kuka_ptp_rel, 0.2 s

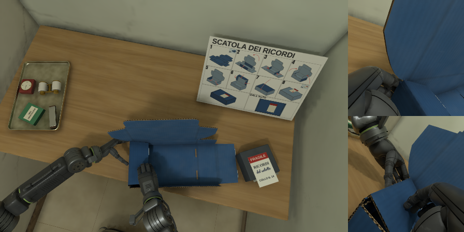R joints 32 38 -45 111 35 -51 22, 537 -81 850, 22 22 -95, 81 50 31, 71, tips 13 -4 104, 18 79 106, 4 81 105, -11 82 102, -23 82 89. L joints 43 25 -52 76 71 -30 51, 621 5 842, -2 -89 -46, -99 -4 13, 81, tips 13 10 103, 17 -90 104, 3 -90 106, -10 -90 102, -24 -88 86. Torso joints 681. Base. Camera 495 -219 1769, 32 10 -94, 27 -96 -1

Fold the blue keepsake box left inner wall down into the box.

R: PTP_REL {A1 1.46, A2 0.12, A3 -0.75, A4 -2.22, A5 4.83, A6 0.50, A7 -2.50}
R: GRIP(69.0)
R: SET_thumb({thumb_x -0.6, thumb_y 1.0, thumb_z 0.0})
R: SET_index({index_x -0.8, index_y 1.6, index_z 0.5})
L: PTP_REL {A1 -0.15, A2 0.01, A3 0.00, A4 0.18, A5 -0.29, A6 0.37, A7 -0.38}
